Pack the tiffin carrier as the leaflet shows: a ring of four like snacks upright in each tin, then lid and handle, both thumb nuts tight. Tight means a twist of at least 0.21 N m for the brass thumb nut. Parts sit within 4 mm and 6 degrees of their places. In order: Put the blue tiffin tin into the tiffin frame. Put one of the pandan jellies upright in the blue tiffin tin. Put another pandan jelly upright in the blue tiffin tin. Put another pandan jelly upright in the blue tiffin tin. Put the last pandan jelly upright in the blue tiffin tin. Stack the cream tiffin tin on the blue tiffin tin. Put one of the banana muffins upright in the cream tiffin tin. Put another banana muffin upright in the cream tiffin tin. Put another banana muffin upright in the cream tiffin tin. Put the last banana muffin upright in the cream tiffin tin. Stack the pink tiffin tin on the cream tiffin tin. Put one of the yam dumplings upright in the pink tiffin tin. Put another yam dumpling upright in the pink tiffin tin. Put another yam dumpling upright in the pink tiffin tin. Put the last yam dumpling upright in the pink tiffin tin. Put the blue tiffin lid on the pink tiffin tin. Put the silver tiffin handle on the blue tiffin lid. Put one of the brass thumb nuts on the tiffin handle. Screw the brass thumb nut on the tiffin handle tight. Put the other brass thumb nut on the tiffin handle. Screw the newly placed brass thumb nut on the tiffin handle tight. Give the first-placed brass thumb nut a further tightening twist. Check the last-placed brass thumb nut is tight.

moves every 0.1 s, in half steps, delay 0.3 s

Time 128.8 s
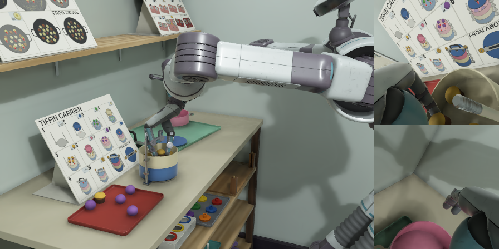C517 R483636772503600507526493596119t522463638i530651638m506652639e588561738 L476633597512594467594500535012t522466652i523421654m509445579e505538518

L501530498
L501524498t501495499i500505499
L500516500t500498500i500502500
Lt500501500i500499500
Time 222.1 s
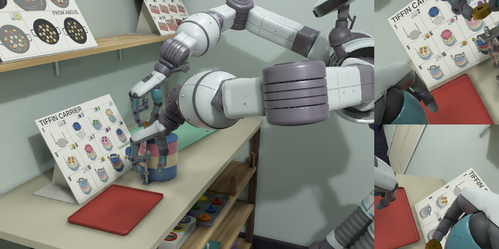C517 R464601586501600500409501459010t521536653i524579655m509555579e550515690 L470627544500600499597500476028t521475653i522409655m509446593e549543438

hold
hold
R500500500t503511498m500501499
R500502500
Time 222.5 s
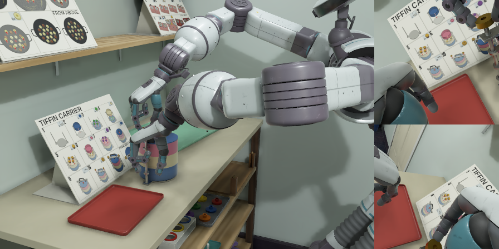C517 R464605587501600500409501458010t521536653i524579655m509555579e549516689 L470627544500600499597500476028t521475653i522409655m509446593e549543438

R500504500499502502500
R500506500
R502508501
R502512501
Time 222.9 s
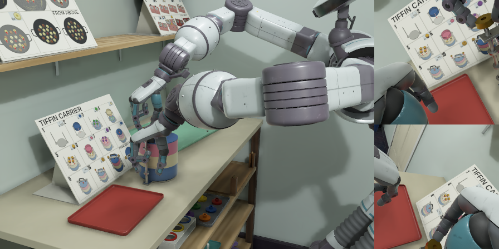C517 R464605587501600500409501459011t522536653i524579655m509556578e549516689 L470627544500600499597500476028t521475653i522409655m509446593e549543438

R500514500
R500518500
R499500502
hold
